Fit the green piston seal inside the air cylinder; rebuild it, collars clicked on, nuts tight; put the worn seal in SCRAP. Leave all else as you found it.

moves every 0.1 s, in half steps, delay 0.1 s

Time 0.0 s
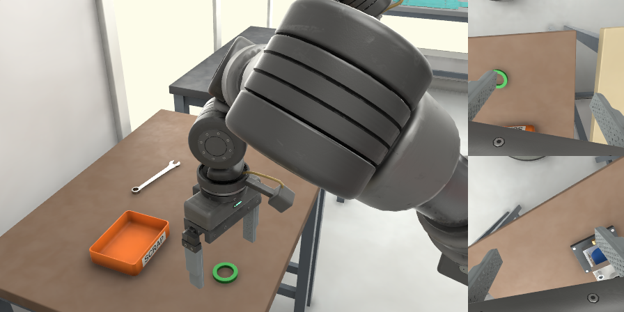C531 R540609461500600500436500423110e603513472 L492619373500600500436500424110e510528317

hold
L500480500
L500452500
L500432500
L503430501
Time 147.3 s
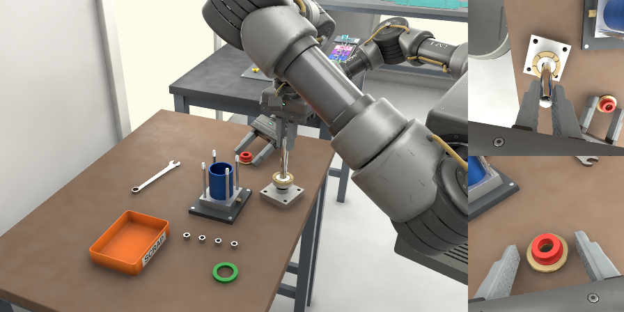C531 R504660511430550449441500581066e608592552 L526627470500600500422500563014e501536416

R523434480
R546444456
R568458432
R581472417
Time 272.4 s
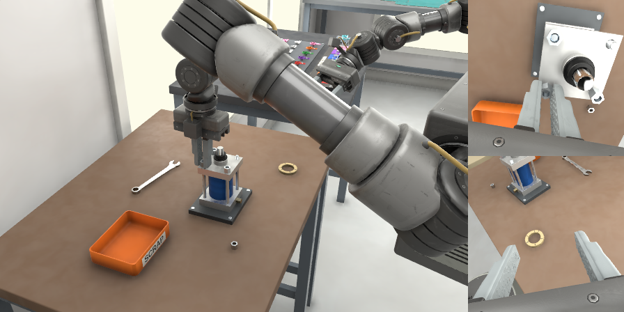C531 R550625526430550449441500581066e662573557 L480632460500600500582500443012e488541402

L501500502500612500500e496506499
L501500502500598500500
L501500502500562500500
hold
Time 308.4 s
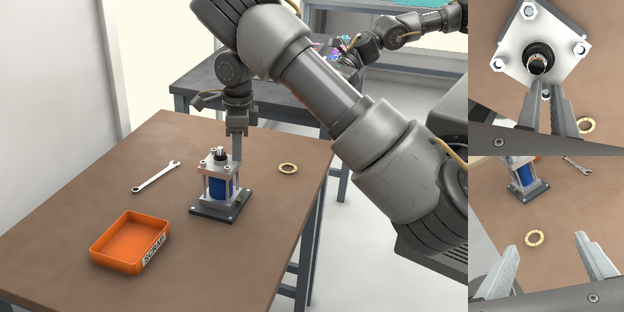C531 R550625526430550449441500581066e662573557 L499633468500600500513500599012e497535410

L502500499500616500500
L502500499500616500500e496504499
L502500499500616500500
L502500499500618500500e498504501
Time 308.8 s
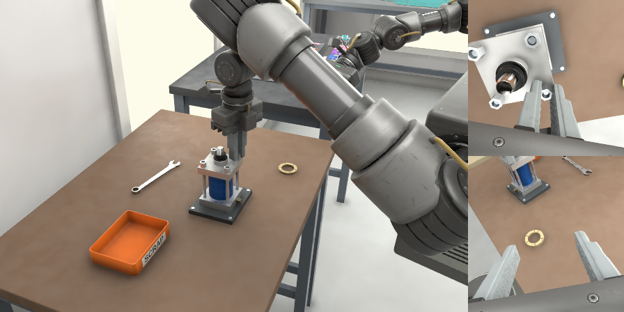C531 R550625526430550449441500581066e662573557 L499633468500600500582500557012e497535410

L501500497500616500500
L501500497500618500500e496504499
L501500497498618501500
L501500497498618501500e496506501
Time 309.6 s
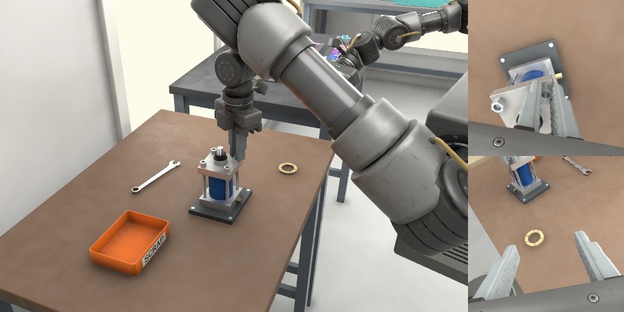C531 R550625526430550449441500581066e662573557 L499633468500600500550500414012e497535410

L499500498500598500500
L499500498500562500500
hold
hold
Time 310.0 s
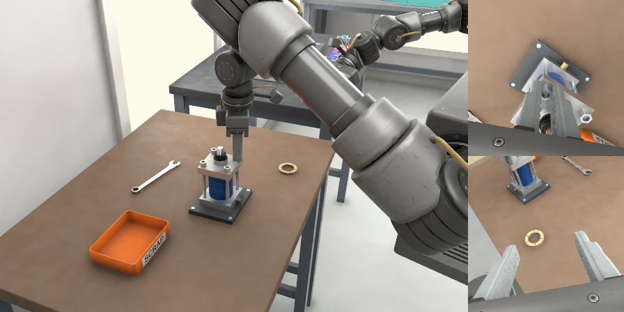C531 R550625526430550449441500581066e662573557 L499633468500600500497500400012e498534410

hold
L500500500500494500510
L500500500500482500509
L500500500500452500500
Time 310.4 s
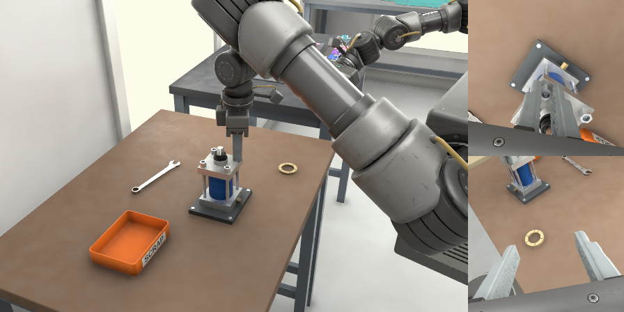C531 R550625526430550449441500581066e662573557 L499633468500600500498500400012e498534410

L500500500500422500500
L499500498500398500500
L500500500500386500500
L500500500500380500500
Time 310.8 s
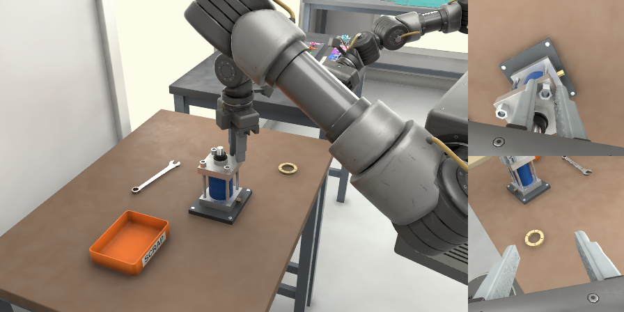C531 R550625526430550449441500581066e662573557 L499633468500600500544500410021e495537410

L500498500500380500500
L500498500500378500500
L500500500500376500500
L500502500500380500500
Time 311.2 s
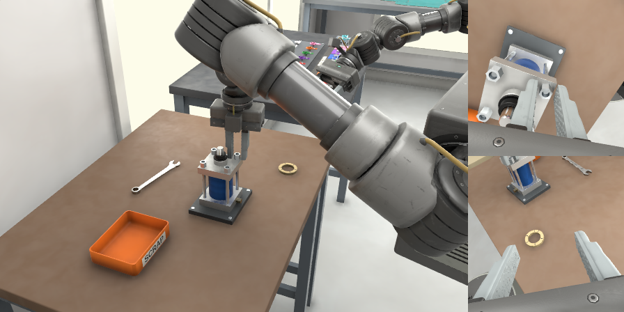C531 R550625526430550449441500581066e662573557 L499633468500600500599500484021e491542409

L500500500500380500500e489518499
L500500500500378500500e500502500
L502500499500378500500
L502500499500378500500e502496499
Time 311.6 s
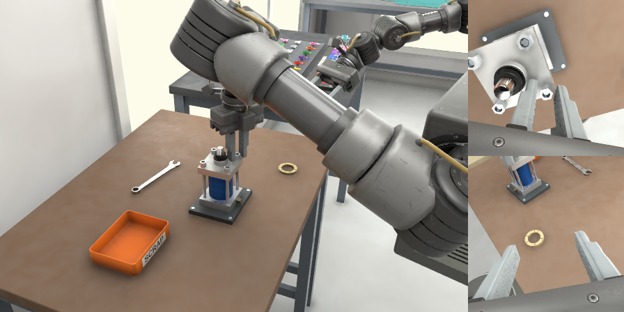C531 R550625526430550449441500581066e662573557 L499633468500600500576500565021e489546409

L500500500500380500500
L500498500500380500500e504492501
L500500500500380500500e502496499
L500498500500380500500e502496499
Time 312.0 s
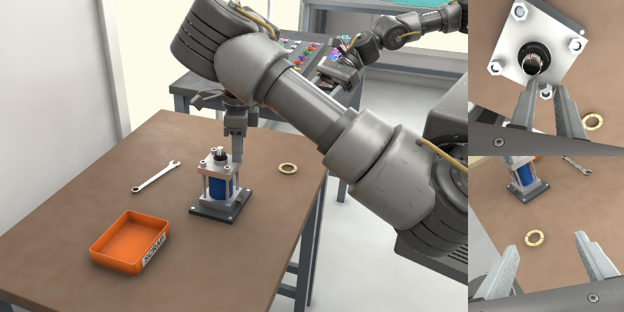C531 R550625526430550449441500581066e662573557 L499633468500600500512500599021e489546409

L499500498500380500500e500500500
L499500498500384500500
L499500498500398500500e503496501
L500500500500436500500
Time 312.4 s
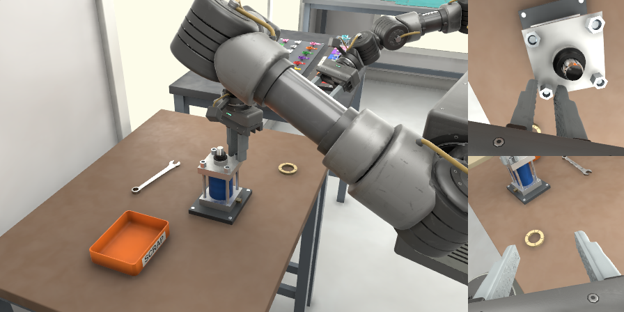C531 R550625526430550449441500581066e662573557 L499633468500600500435500576021e489546409

L500498500500474500500
L502500499
hold
hold
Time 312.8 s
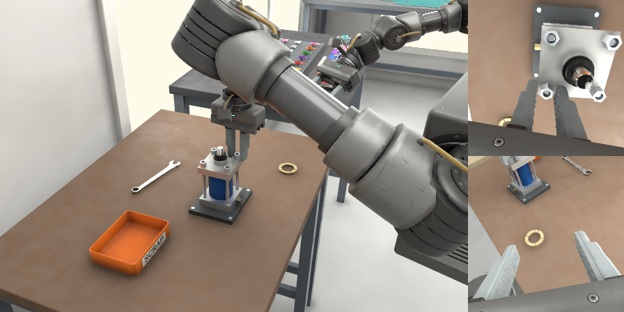C531 R550625526430550449441500581066e662573557 L499633468500600500415500553021e490545409

L500500500500502500479
hold
hold
hold
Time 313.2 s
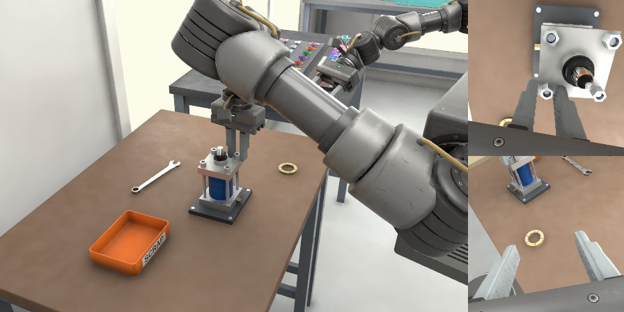C531 R550625526430550449441500581066e662573557 L499633468500600500416500554013e490545409

hold
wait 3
L499500498500534500500e508488499
L499500498500570500500
L499500498500596500500
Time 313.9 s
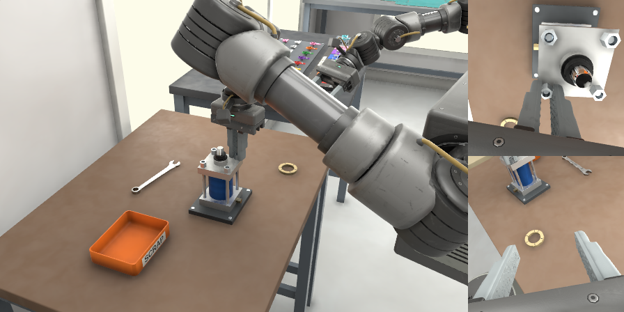C531 R550625526430550449441500581066e662573557 L499633468500600500420500561012e490544409

L497500499500608500500
L497500499500612500500e516476503
L497500499500614500500
L497500499501614502500
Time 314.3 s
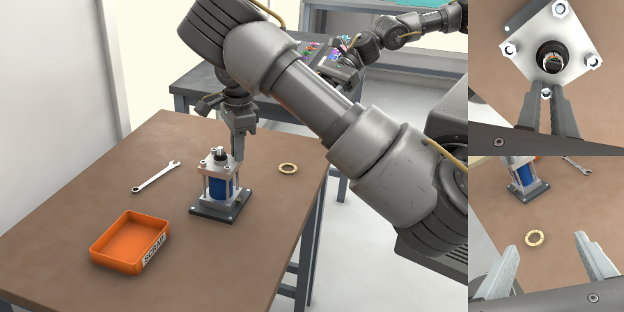C531 R550625526430550449441500581066e662573557 L499633468501600500480500598012e493540409

L498500501501612502500
L498500501500612500500e522476503
L498500501500614500500e516484503
L498500501500616500500
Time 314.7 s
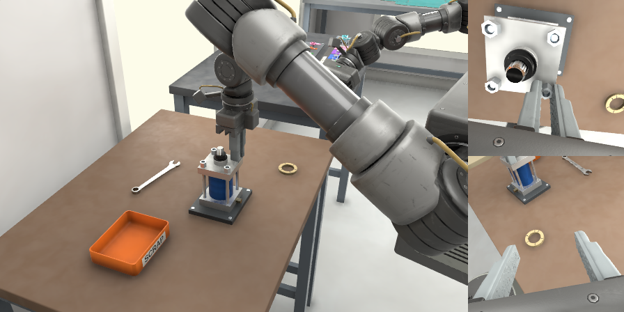C531 R550625526430550449441500581066e662573557 L499633468500600500556500583012e496536410

L498500501500614500500e499500498
L498500501500614500500
L498500501500614500500e496504499
L498500501502614499500
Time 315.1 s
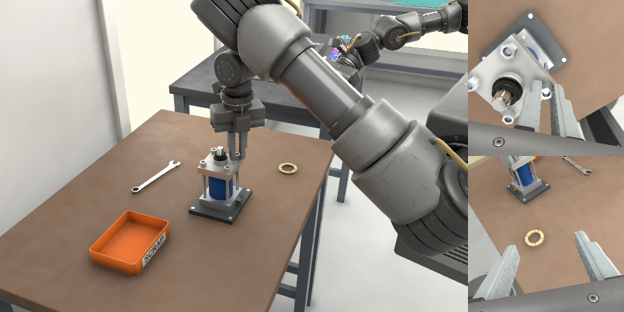C531 R550625526430550449441500581066e662573557 L499633468500600500599500516012e497535410

L500500500502614499500e495504498
L500500500500614500500e499500498
L500500500500614500500e497504499
L500500500500608500500
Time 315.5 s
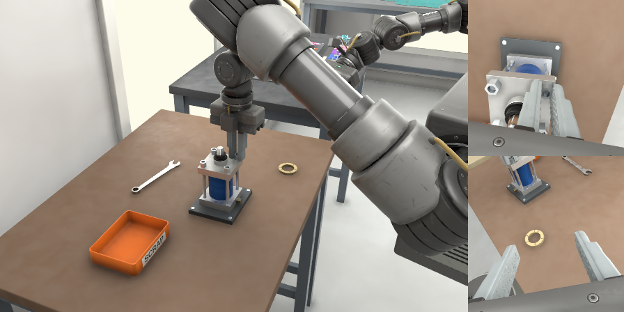C531 R550625526430550449441500581066e662573557 L499633468500600500580500440012e497535410

L500500500500596500500e504496501
L500500500500562500500
hold
L500500500500508500500
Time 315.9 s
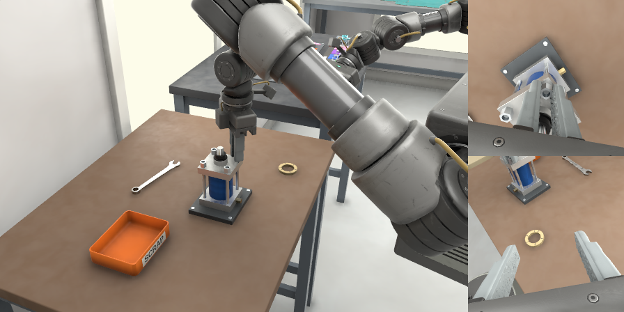C531 R550625526430550449441500581066e662573557 L499633468500600500530500405013e498535410

hold
hold
L500500500500502500511
hold
hold
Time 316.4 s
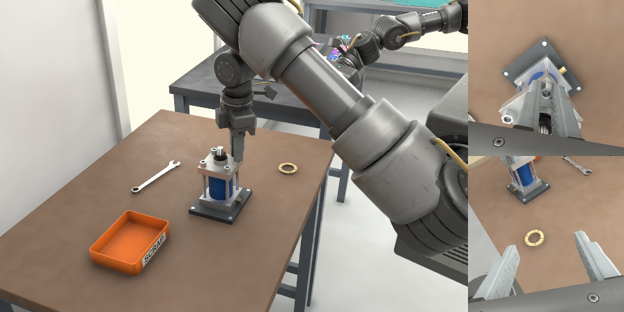C531 R550625526430550449441500581066e662573557 L499633468500600500528500404013e498535410

hold
L500500500500500500500
hold
hold
L502474499
